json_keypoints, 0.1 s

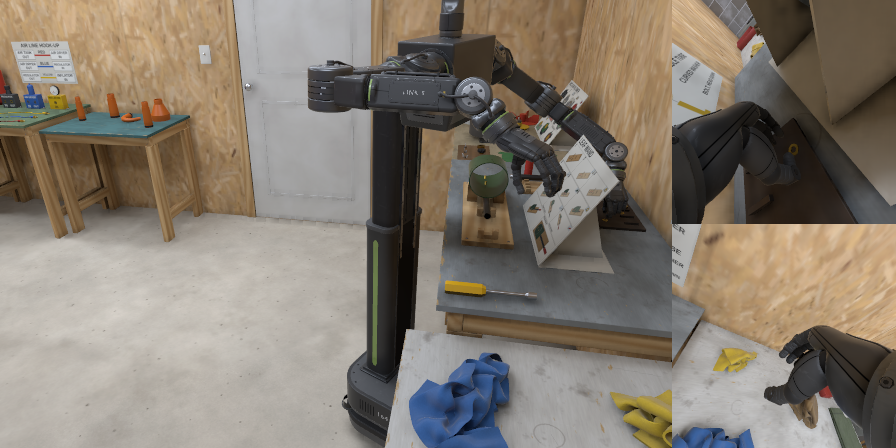R 461 -437 1251, 21 0 -98, 98 1 21, 45, tips 12 11 105, 18 67 105, 3 68 105, -11 68 102, -23 70 92. L 476 341 904, 0 0 -100, -41 91 -1, 14, tips 14 -20 90, 14 -57 91, 5 -36 62, -9 -34 55, -18 -33 50. Base. Camera 703 -1320 1595, -57 70 -43, 78 62 -3
{"right": {"points": [436.3, -436.5, 1368.8, 429.8, -436.8, 1244.7, 493.0, -436.4, 1258.2], "thumb": [12.4, 10.6, 104.7], "index": [17.7, 67.5, 105.5], "middle": [3.0, 68.2, 105.3], "ring": [-10.6, 68.5, 102.3], "little": [-23.4, 69.7, 91.7]}, "left": {"points": [475.1, 341.2, 1024.0, 468.4, 356.3, 903.9, 482.7, 325.0, 904.1], "thumb": [13.6, -20.0, 90.1], "index": [14.2, -57.4, 91.0], "middle": [4.9, -36.4, 62.2], "ring": [-8.5, -33.8, 55.1], "little": [-18.0, -32.7, 50.0]}, "base": [0.0, 0.0, 0.000]}

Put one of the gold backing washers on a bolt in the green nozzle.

{"right": {"points": [436.1, -436.7, 1368.8, 429.6, -437.0, 1244.8, 492.6, -436.7, 1258.2], "thumb": [12.4, 10.7, 104.7], "middle": [3.0, 68.0, 105.3], "ring": [-10.6, 68.3, 102.3]}, "left": {"points": [475.0, 340.6, 1023.8, 468.3, 355.9, 903.8, 482.7, 324.5, 903.9], "thumb": [14.6, -20.2, 91.0], "index": [14.3, -59.1, 92.0], "middle": [4.8, -36.4, 62.6], "ring": [-8.3, -33.8, 56.1], "little": [-17.7, -33.0, 50.4]}, "base": [-0.1, 0.1, 0.000]}
